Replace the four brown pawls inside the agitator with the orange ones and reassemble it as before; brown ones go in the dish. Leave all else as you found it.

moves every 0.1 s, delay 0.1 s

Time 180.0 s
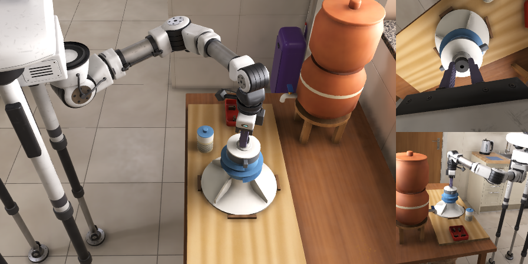C545 R535712449500600500546500589029e486669523

R501500499499539500500
R501500499499516500500
hold
hold
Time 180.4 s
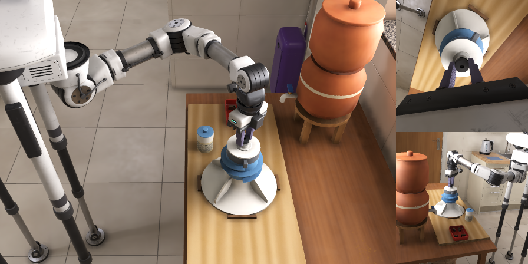C545 R535712449500600500574500568029e486670523

R500500500500500500500
hold
hold
hold
R500500500500500500512
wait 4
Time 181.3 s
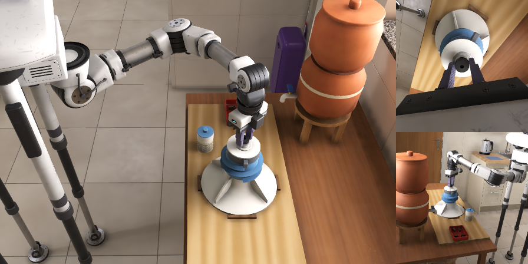C545 R535712449500600500574500567039e486670523

hold
R500500500500498500500
R500500499500481500500
R500500499500460500500
R500500500500446500500
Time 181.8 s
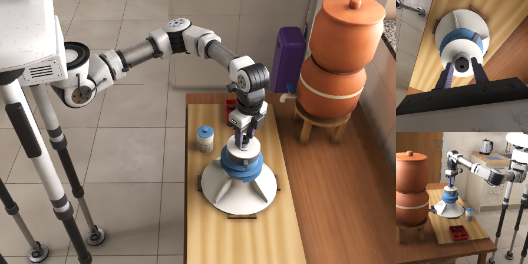C545 R535712449500600500568500574041e486670523

R500500500500442500500
R500500500500441500500
R500500500501441500500
R500500501501441500500
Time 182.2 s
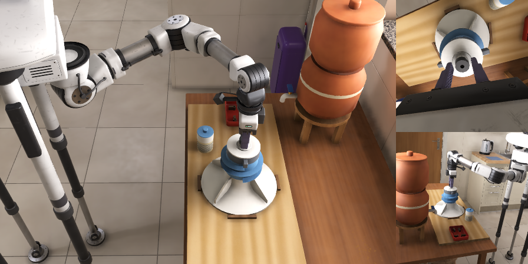C545 R535712449500600500497500600041e486667524

R500500500500442500500
R500500500500442500500
R500500500501441500500
R500500500501441500500
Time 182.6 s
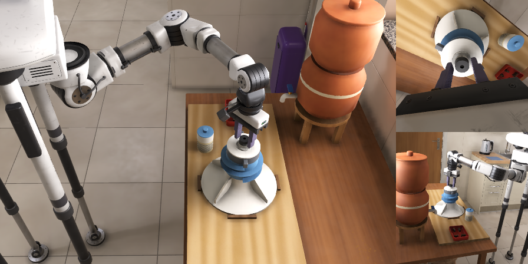C545 R535712449500600500425500567041e485663524

R500500500500441499500
R500500501500441499500
R500500500500442500500
R500500500500442500500e498491498
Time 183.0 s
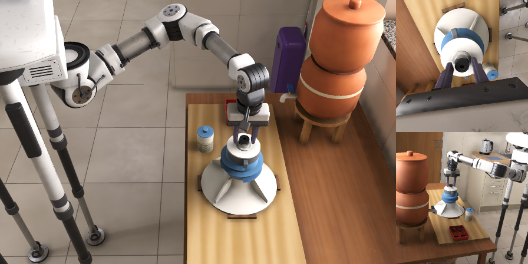C545 R535712449500600500400500491041e483658523

R500500500500441500500
R500499500501441500500
R500499500501443500482e498490497
R500500499500460500500
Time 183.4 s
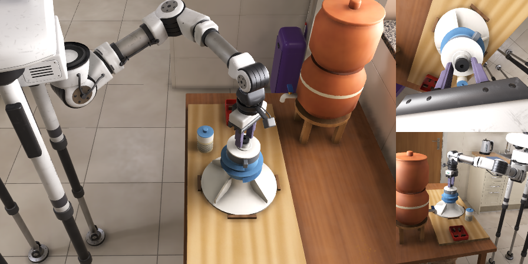C545 R535712449500600500438500421041e482653522

R500501500500481500500
hold
hold
hold
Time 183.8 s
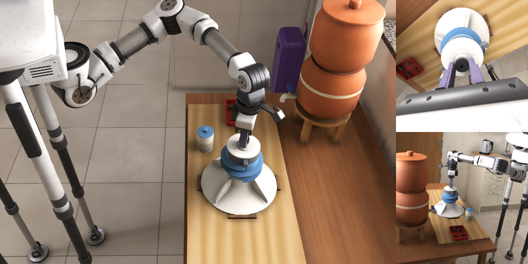C545 R535712449500600500471500404029e482652522

R500500500500502500500
R500500500500517500492
R500500500499537500500
R500500500499550500500
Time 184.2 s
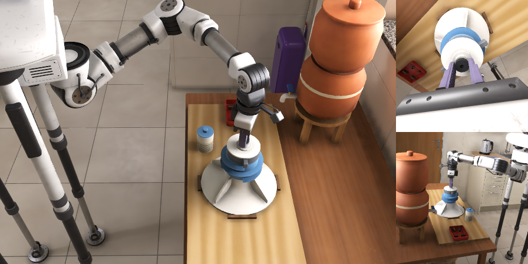C545 R535712449500600500457500410029e482652522

R500500500499553500500
R500500500499553500500
R500500500499553500500
R500500500499553501500
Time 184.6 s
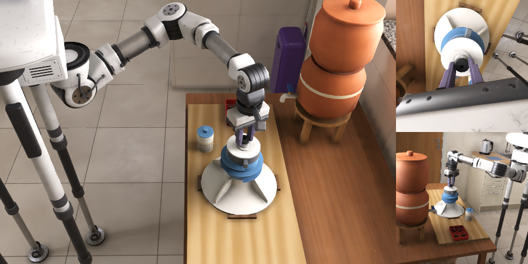C545 R535712449501600500408501462029e483657523

R500500500499553501500
R500500500499553501500
R500500500500553501500
R500500500500550500500
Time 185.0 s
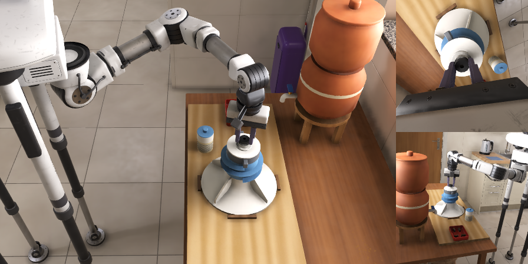C545 R535712449500600500406500534029e484662524

R500500499500546501500
R500500500500540501500
R500500500500533500500
R500500500500526500500
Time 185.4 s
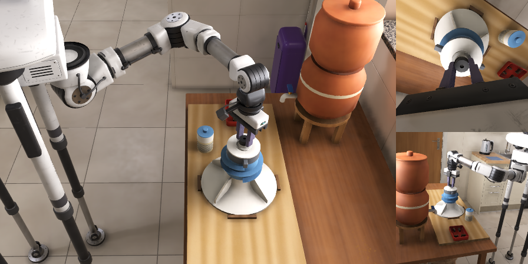C545 R535712449500600500442500581029e485665524

R499500500500519500500
R500500500500511500500
R500500500500505500500
hold
